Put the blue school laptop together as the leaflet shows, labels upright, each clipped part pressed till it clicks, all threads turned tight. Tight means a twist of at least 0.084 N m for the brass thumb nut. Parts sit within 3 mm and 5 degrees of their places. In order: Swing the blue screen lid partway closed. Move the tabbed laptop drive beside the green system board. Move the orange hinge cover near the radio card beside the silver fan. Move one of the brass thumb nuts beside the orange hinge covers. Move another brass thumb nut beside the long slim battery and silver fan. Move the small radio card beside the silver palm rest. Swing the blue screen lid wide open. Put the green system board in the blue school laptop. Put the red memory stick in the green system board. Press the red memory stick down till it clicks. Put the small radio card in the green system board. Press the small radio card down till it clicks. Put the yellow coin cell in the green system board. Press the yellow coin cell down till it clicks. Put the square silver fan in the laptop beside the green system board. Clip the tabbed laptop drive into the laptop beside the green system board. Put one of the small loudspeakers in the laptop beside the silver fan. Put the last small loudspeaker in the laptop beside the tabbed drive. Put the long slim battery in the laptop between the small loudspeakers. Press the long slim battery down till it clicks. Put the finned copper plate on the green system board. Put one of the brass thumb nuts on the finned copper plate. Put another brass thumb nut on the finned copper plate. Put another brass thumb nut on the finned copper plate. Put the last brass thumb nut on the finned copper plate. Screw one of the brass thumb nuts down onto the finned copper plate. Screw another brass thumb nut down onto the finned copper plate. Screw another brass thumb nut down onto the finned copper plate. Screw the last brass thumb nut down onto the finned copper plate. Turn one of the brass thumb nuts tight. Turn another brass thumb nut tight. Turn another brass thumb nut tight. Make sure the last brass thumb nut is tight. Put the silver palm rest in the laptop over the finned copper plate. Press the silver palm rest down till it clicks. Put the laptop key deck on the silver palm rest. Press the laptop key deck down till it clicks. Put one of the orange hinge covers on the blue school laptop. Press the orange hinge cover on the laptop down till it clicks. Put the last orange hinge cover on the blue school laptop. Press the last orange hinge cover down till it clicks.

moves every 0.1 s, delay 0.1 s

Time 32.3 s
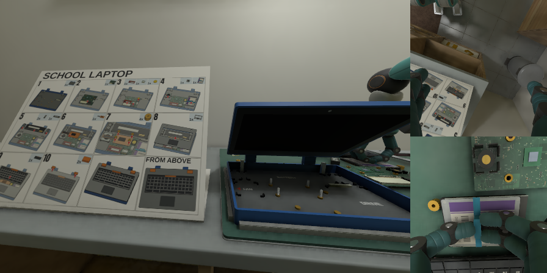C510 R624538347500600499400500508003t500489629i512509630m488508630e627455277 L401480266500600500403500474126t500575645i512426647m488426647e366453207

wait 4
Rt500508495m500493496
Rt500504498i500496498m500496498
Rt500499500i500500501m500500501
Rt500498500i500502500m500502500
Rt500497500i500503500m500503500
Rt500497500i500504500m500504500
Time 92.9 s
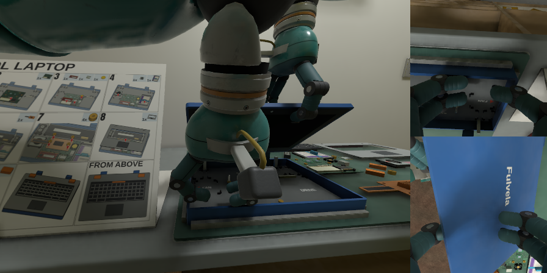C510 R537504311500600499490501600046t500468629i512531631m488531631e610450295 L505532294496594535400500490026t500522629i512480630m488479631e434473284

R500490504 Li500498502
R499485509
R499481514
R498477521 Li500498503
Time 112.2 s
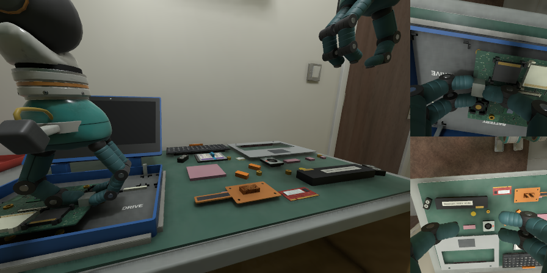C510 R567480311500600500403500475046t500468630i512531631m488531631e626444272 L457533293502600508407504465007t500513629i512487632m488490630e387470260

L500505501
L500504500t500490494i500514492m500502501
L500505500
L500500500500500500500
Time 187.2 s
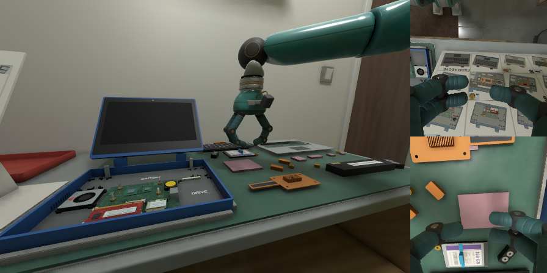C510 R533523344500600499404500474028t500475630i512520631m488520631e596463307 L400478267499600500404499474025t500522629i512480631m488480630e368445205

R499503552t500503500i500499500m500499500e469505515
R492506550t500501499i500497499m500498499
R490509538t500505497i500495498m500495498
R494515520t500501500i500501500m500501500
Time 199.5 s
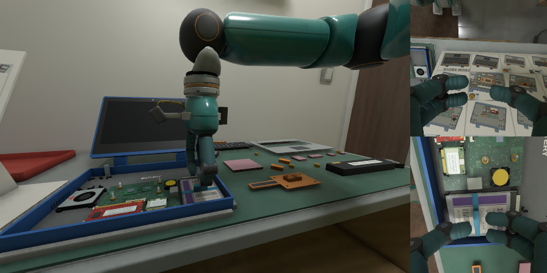C510 R498529306498600500474500597016t500483629i512516631m488516630e574468315 L400478267499600500404499474025t500522629i512480631m488480630e368445205

hold
hold
R505498505500505500500t500493500i500507500m500507500
R512495512500511500500
R523496522499521500500e525492493
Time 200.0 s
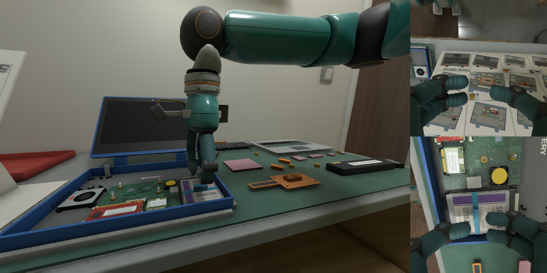C510 R499528306498600500477500597019t500481629i512517631m488517630e575467315 L400478267499600500404499474025t500522629i512480631m488480630e368445205

R532499530499530500500t500498500
R537501534499535500500
R539502536499536499500
R539499537500537499500
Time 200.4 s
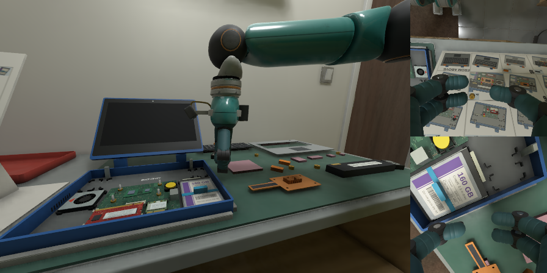C510 R514529320498600499525501597030t500476629i512523631m488523630e590466310 L400479267500600500404499474025t500522629i512480631m488480630e368445205

R538499537500537499500
R534500537500538499500
R526501537500539499500e506497497
R511501537500539499500e493498504
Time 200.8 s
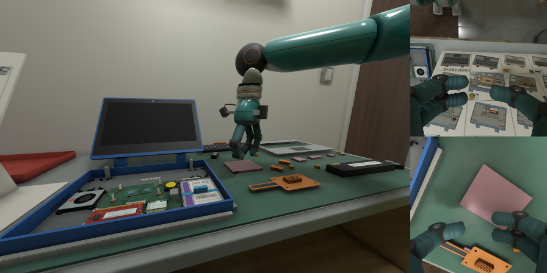C510 R529528337499600499574501567030t500476629i512523631m488523630e597464306 L400479267499600500404499474025t500522629i512480631m488480630e368445205

R496500536500539499500e482502509
R480499534500539499500e469504514
R468500533500538499500e457504517
R463501530500536499500
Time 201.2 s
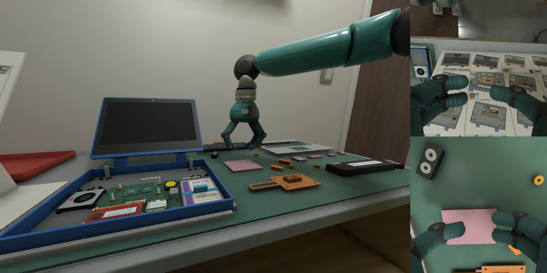C510 R524528352499600498599501514030t500476629i512523631m488523630e584466312 L400478267499600500404499474025t500522629i512480631m488480630e368445205

R463499527501532499500
R472502519501523499500
R483505511501514499500
R493504505501507500500
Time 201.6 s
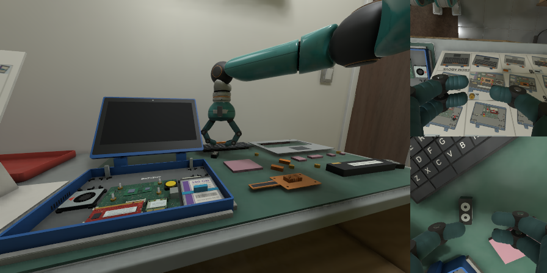C510 R511528362500600498596499472030t500476629i512523631m488523630e567468316 L400478267499600500404499474025t500522629i512480631m488480630e369445205

hold
hold
hold
R498508501501500500500
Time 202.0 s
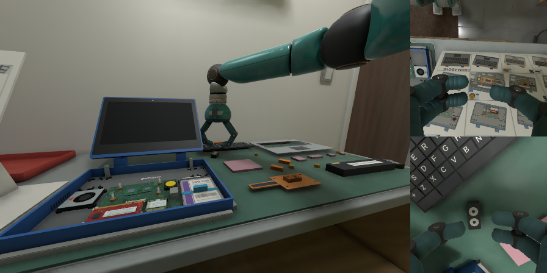C510 R510529363500600499595500469030t500476629i512523631m488523630e567468316 L400478267499600500404499474025t500522629i512480631m488480630e368445205

R495516501
R496517500
R498514500
R500508500
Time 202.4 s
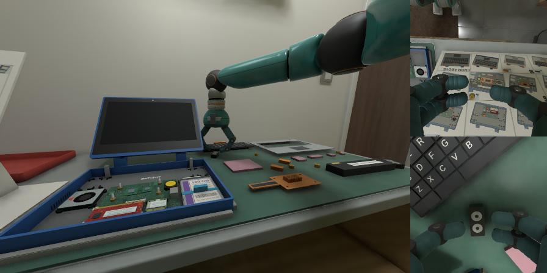C510 R508535363500600499595500468030t500476629i512523631m488523630e565471316 L400478267499600500404499474025t500522629i512480631m488480630e368445205

hold
hold
hold
Rt500507500i500495500m500495500
hold
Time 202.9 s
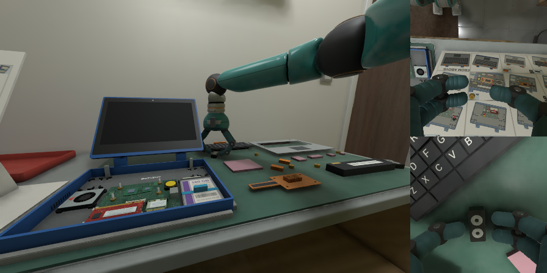C510 R508536364500600500595500469028t500477629i512522631m488522630e565472316 L400478267499600500404499474025t500522629i512480631m488480630e368445205

Ri500495500
Ri500495500m500495500
Rt500501500i500495500m500495500
Rt500502500i500495500
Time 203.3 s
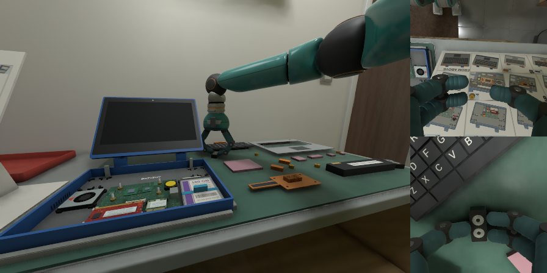C510 R508536364500600500595500469016t500482630i512516631m488516630e565472316 L400478267499600500404499474025t500522629i512480631m488480630e368445205

Rt500498500i500499500m500498500
Rt500501499i500499499
Rt500502498i500498498m500499499
Rt500504498i500497498m500498499
Rt500503499i500497499
hold
Rm500498499
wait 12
R499492500
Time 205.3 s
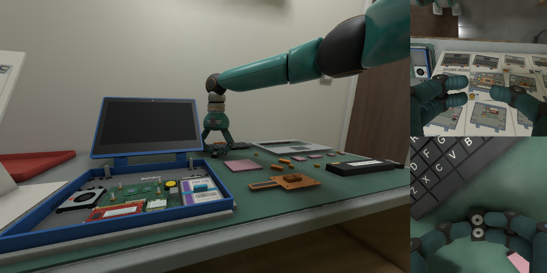C510 R508536364500600500595500469015t500483629i512514630m488514630e566471316 L400478267499600500404499474025t500522629i512480631m488480630e368445205

R500483500500499500500
R503476500500495500500
R507477498500489501500t500504498i500497499m500497499
R512486493500478502500i500496499m500496499e520490497
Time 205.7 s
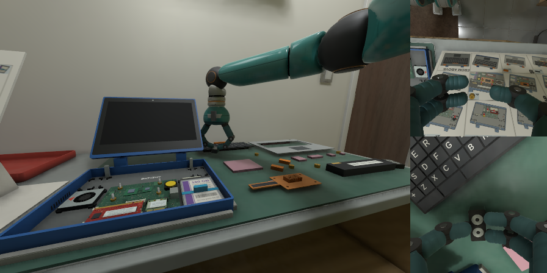C510 R509530363500600500596500472014t500483629i512514630m488514630e566469316 L400478267499600500404499474025t500522629i512480631m488480630e368445205

R516495487499467503500t500505498e527494495
R513499480499462504500t500506497i500495498m500495498
R509500475500461504500t500507497
R507501473501461504500i500494498m500494498
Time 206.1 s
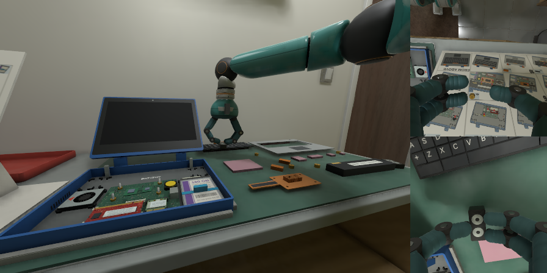C510 R515526356495600498597505523014t500483629i512514631m488514630e580466313 L400478267499600500404499474025t500522629i512480631m488480630e368445205

R507500473502461504500
R507500473502461504500
R507500473502461505500e524498490
R507500473502462505500e522497490
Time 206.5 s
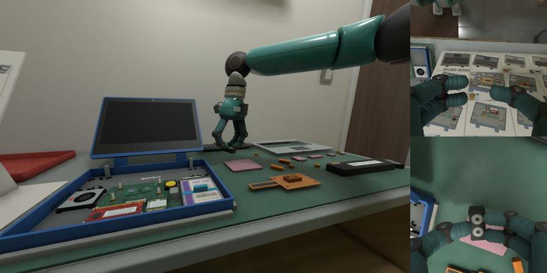C510 R518526344490599498567508574014t500483630i512514631m488514631e591466310 L400478267500600500404499474025t500522629i512480631m488480630e368445205

R508500473503462505500e521499490
R508500473504461505500e521500489
R507500473504461505500e519498489
R507500474505462505500
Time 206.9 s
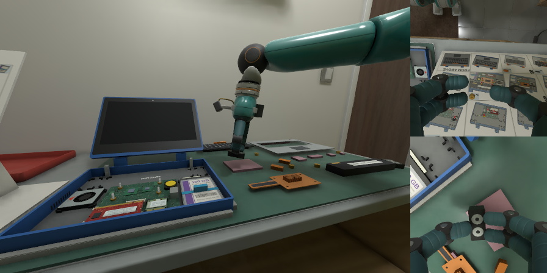C510 R521526332485599496514506599014t500483630i512514631m488514631e600466305 L400478267500600500404499474025t500522629i512480631m488480630e368445205

R506501474505462505500
R504500476506461505500
R501500478506461506500
R496500482507462506500
